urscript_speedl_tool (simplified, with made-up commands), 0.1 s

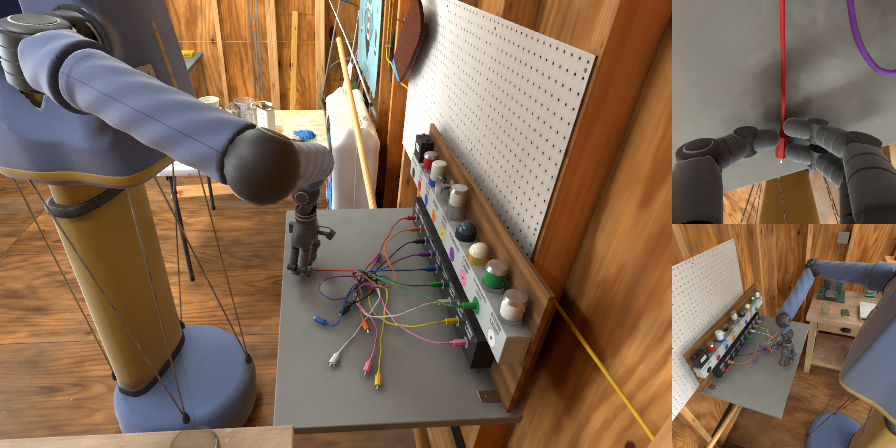R -78 822 1020, -2 100 2, -35 1 -94, 4, tips 0 -16 160, 15 8 161, -15 13 160. Base. Camera 837, 1 54 84, 100 -1 0

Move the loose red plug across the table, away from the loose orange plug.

speedl(in_tool([0.000, -0.005, 0.008, -0.01, -0.01, 0.03]), a=5)
rq_move(255)
set_thumb([0.000, 0.000, 0.000])
set_index([0.000, 0.000, 0.000])
set_middle([0.000, 0.000, 0.000])
set_base([0.000, 0.000, 0.00])
